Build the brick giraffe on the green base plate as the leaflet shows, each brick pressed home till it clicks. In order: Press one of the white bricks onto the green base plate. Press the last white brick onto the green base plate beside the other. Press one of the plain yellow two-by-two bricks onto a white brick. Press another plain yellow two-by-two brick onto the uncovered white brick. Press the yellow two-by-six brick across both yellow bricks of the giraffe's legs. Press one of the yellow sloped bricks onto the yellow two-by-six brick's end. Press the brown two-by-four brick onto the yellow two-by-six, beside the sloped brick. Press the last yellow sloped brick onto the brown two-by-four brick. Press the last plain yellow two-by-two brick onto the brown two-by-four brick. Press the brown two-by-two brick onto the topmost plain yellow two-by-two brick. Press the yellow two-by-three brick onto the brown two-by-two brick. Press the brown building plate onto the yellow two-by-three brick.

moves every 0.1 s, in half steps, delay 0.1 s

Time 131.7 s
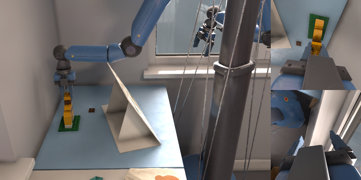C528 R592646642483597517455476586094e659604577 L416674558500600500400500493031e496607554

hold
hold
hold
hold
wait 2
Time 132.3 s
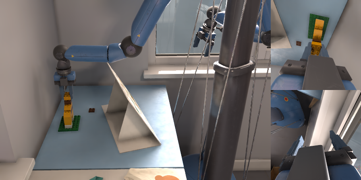C528 R592646642483597517455476586094e659604577 L416674558500600500400500493031e496607554

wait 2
L498500499
L498502499
L500506500
L501510498
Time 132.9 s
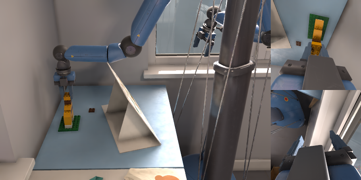C528 R592646642483597517455476586094e659604577 L416675557500600500400500493031e495607554

L501512498
L503518499
L503520499
hold
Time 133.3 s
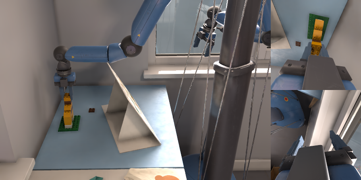C528 R593647642482597517455476586094e659604577 L416676557499600500400499493031e495607554

L503516499
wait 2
L503508499500500500510
L501500498500500500507
L500498500
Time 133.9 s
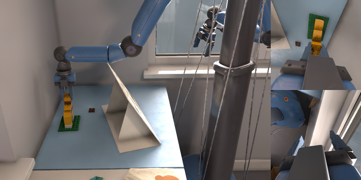C528 R593647642483597517455476586094e659604577 L416676557499600500400499493031e496608554

L500498500
hold
hold
hold
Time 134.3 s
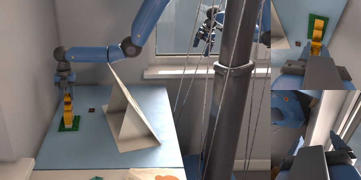C528 R592646642483597517455476586094e659604577 L416676557500600500400500493038e496608554

hold
hold
hold
hold
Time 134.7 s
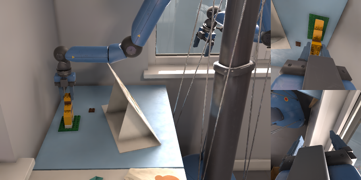C528 R592646642483597517455476586094e659604577 L416676557500600500400500493038e496608554

hold
L500480500500500500510
L499464502500502500500
L501464507500510504500
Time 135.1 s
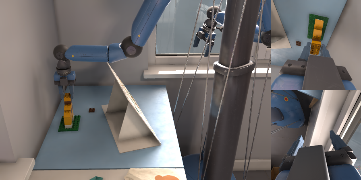C528 R592646642483597517455476586094e659604577 L416672558499600500400499493038e496608554

L504470513500522509500
L513478523500538513500
L519488532499554515500
L525506540498568513500
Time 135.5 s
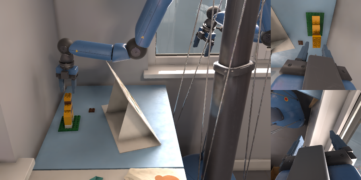C528 R592646642483597517455476586094e659604577 L418667562490599501403490521048e504611555

L529524544496578507500
L535540545495582497500
L539550542495586488500
L546558537498586479500
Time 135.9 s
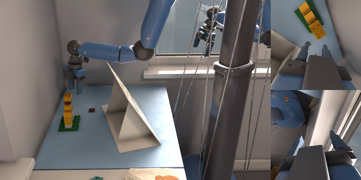C528 R593646642483597517455476586094e659604577 L426675572493600504434492575048e509612556

L550562535499582472500
L548562529499570470500
L543558522503558472500
L537548515505544478500
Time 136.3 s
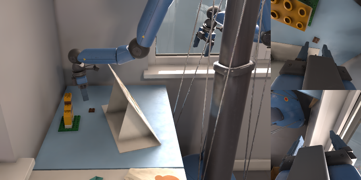C528 R592646642483597517455476586094e659604577 L436688579516599502482501598048e502610560

L529536510504530484500
L518526505502516492500
L508518502501508498500
hold
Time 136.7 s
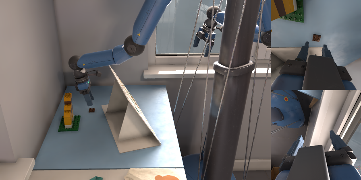C528 R592646642483597517455476586094e659604577 L441695580524597500498500600048e499608561

hold
hold
L500500500
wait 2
L500516500
L501532498
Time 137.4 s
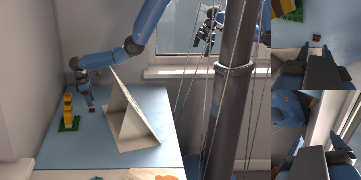C528 R592646642483597517455476586094e659604577 L441696580524597500498500600048e498608561

L501540498501500498500
L500538500500500500472
L500528500500500500500
L500518500
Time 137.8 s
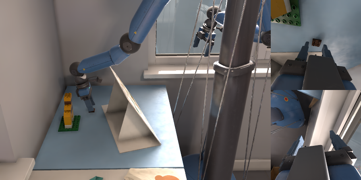C528 R592646642483597517455476586094e659604577 L441704580524597500498500600048e492605563

hold
hold
hold
L502500501500500500490
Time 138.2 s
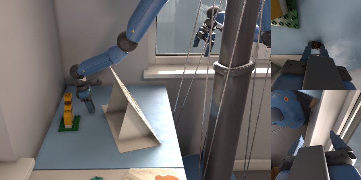C528 R592646642483597517455476586094e659604577 L441706580524597501498500600031e491604563

L500500500500500500490
L500500500
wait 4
L498488499
L496474500500498500500
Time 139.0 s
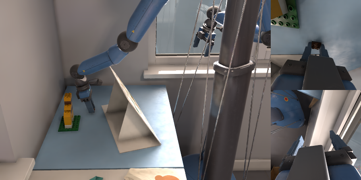C528 R592646642483597517455476586094e659604577 L441705580524597501498500600031e492605563

L490456497498490499500
L482440495497478501500
L474428489495466504500
L468420484495454509500
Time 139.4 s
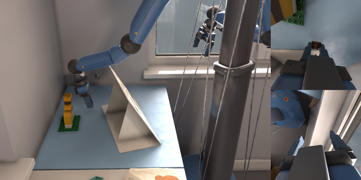C528 R592647642483597517455476586094e659604577 L438695579523597502486501599031e497608560

L464418479499442515500
L462420474499432520500
L463424467501424521500
L464430466503420520500
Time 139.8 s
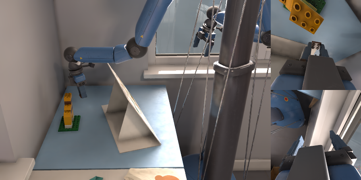C528 R592647642483597517455476586094e659604577 L430677574509599508443498582031e504611556

L463440463508418511500
L463450458512418504500
L463462458512426495500
L466476462513434489500
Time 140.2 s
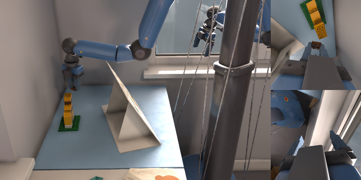C528 R593647642483597517455476586094e659604577 L422664566495599515406490533031e504611553

L471494469514448487500
L481510477511462488500
L488514485506474492500
L494514490505484496500
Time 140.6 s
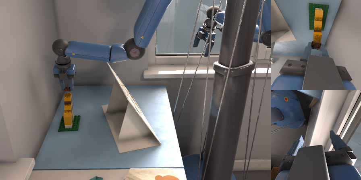C528 R592646642483597517455476586094e659604577 L416664559497597523400498497031e498608550

L498516495
L500514500501498498500
L500508500
hold
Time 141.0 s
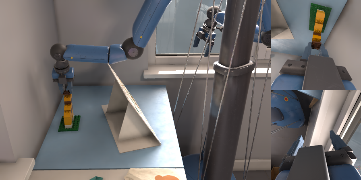C528 R592646642483597517455476586094e659604577 L416667558498597524400500492031e497608549

hold
hold
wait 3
L500504500
L501510498
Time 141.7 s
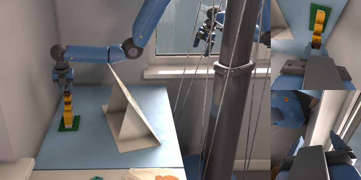C528 R592646642483597517455476586094e659604577 L416667558498597524400500492031e497608549

L501510498500502500500
L501506498
L500504500
L500506500
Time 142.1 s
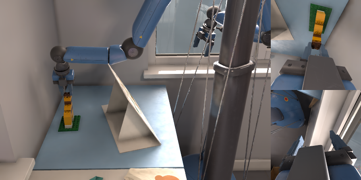C528 R592646642483597517455476586094e659604577 L416669558498597524400500493031e497608549

L500510500
L502512501
L502516501
L502520501
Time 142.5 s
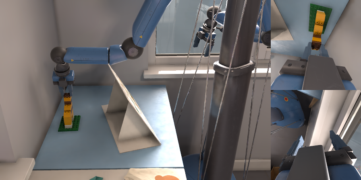C528 R593647642482597517455476586094e659604577 L416670558498597524400499493031e497608549

hold
hold
hold
L502508501500500500510
L502500501500500500507
